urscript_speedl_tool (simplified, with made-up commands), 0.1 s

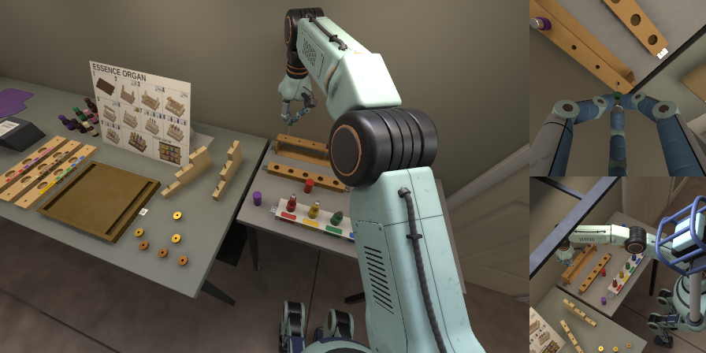R 86 416 544, -1 100 4, -99 -1 11, 8, tips 0 -12 145, 10 5 146, -11 6 146. Base. Camera 594, 0 81 59, 100 0 0

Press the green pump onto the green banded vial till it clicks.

speedl(in_tool([0.179, -0.102, -0.045, 0.00, 0.00, 0.00]), a=5)
rq_move(255)
set_thumb([0.000, 0.000, 0.000])
set_index([0.000, 0.000, 0.000])
set_middle([-0.009, -0.011, 0.009])
set_base([0.000, 0.000, 0.00])
